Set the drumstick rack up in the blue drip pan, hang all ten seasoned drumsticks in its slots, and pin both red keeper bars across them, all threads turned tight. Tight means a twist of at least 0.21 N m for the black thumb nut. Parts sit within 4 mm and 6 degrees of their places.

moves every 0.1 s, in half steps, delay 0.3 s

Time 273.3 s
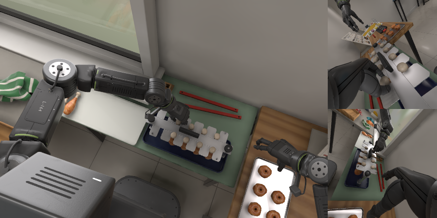C570 R577706286500600500439500579081t513489603i520588605m505590605r491534555l482533550e578651198 L507733326500600500408500538012t513478605i513445605m506462554r491464548l481466544e415667338

Lm500501504r500500503
Lm499501506r500502505l501502503
L497496497i500499500m499501506l501502503
L495468497r500500502l500500502e497478505
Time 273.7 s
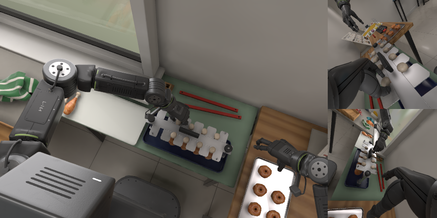C570 R577706286500600500439500579081t513489603i520588605m505590605r491534555l482533550e578651198 L507733326500600500408500538016t513480605i513442605m506462554r491464548l481466544e415667338

L488438502r500500502l500500501e491460509
L454434515501502504500m500500501l500500501
L415452529502502506500
L382476539503500509500r500500501l501500501
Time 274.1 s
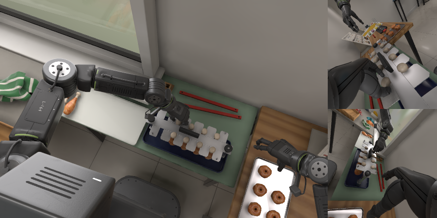C570 R577706286500600500439500579081t513489603i520588605m505590605r491534555l482533550e578651198 L507732326500600500408500538017t513481605i513439605m505464561r491466553l482467547e415667338

L368490546503500509500l501500501e391476494
L362498548504500511500l501500501
L360502549504502511500l500500501
L362510548504500511500l500500501
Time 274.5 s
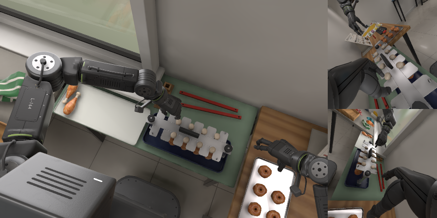C570 R577706286499600500439500579081t513489603i520588605m505590605r491534555l482533550e578651198 L499724329498600501408498539017t513482605i513439605m505464562r491466554l482467548e404660340

L362520548503500509500
L364532548501500508500e412504464
L365542549501500508500e420506461
L367548551e430508462
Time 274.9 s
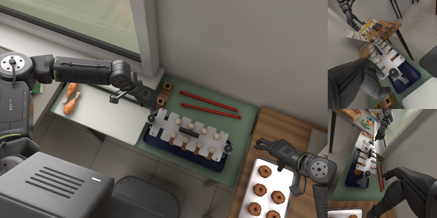C570 R577706286499600500439500579081t513489603i520588605m505590605r491534555l482533550e578651198 L474724338492600504408491538017t513482605i513439605m505464562r491466555l482467549e386657337

L369550550502500506500e437508462
L371550549e446506465
L371550549502502506500
L371548549
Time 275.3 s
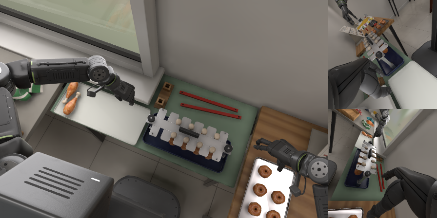C570 R577705286500600500439500579081t513489603i520588605m505590605r491534555l482533550e578651198 L454729345489599505408488538017t513482605i513439605m505464562r491466555l482467550e371658330

L371548549502500506500
L371548549504500505500
L373550549
L373552549504500505500
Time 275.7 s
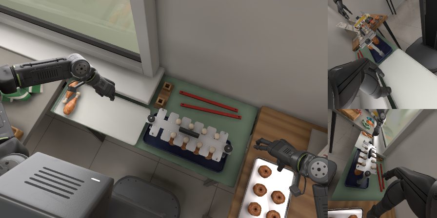C570 R577705286500600500439500579081t513489603i520588605m505590605r491534555l482533550e578651198 L430738355486599505409486539017t513482605i513439605m505464562r491466555l482467550e362660324

L377556548
L388558544e515524508
L405558536
L439542525
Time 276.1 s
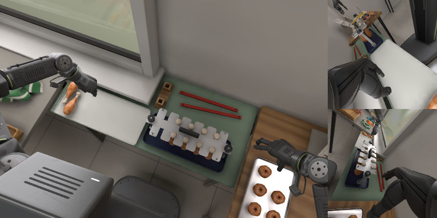C570 R577705286500600500439500579081t513489603i520588605m505590605r491534555l482533550e578651198 L409747364485599506409483539017t513482605i513439605m505464562r491466555l482467550e359662321

hold
L491506503
hold
L499500498501500502500
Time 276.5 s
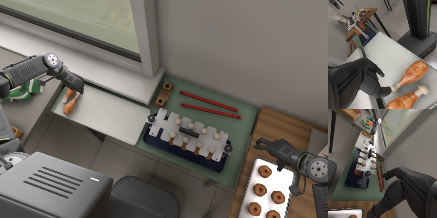C570 R577705287500600500439500579081t513489603i520588605m505590605r491534555l482533550e578650198 L392756370484598507409483538017t513482605i513439605m505464562r491466555l482467550e361667321

hold
hold
hold
L499498498
